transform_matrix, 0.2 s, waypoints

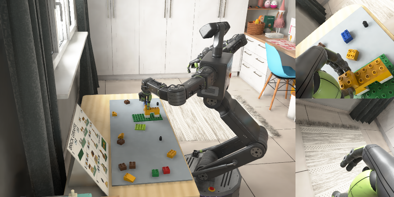R 300 -556 90, 0 2 -100, 97 -24 0, 50, tips 15 14 124, 24 79 125, 6 79 126, -10 40 66, -21 39 60. L 388 254 93, -1 -1 -100, -55 84 0, 26, tips 15 -26 124, 24 -66 125, 6 -66 125, -10 -43 56, -22 -42 51. Base. Camera -280 1856 911, 35 -84 -40, -92 -39 1
right matrix: 0.243 0.970 0.001 0.300 0.970 -0.243 0.021 -0.556 0.021 -0.004 -1.000 0.090; gripper: 0.050; thumb: 0.015 0.014 0.124; index: 0.024 0.079 0.125; middle: 0.006 0.079 0.126; ring: -0.010 0.040 0.066; little: -0.021 0.039 0.060
left matrix: -0.836 -0.549 -0.008 0.388 -0.549 0.836 -0.006 0.254 0.010 0.000 -1.000 0.093; gripper: 0.026; thumb: 0.015 -0.026 0.124; index: 0.024 -0.066 0.125; middle: 0.006 -0.066 0.125; ring: -0.010 -0.043 0.056; little: -0.022 -0.042 0.051
base: 0.000 0.000 0.000

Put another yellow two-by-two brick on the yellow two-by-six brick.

right matrix: 0.244 0.970 -0.007 0.300 0.970 -0.243 0.029 -0.556 0.026 -0.014 -1.000 0.090; gripper: 0.049; thumb: 0.014 0.014 0.124; index: 0.024 0.078 0.125
left matrix: -0.834 -0.551 -0.020 0.388 -0.551 0.835 -0.004 0.251 0.019 0.008 -1.000 0.092; gripper: 0.011; thumb: 0.018 -0.051 0.116; index: 0.022 -0.053 0.121; middle: 0.006 -0.054 0.120; little: -0.021 -0.041 0.052
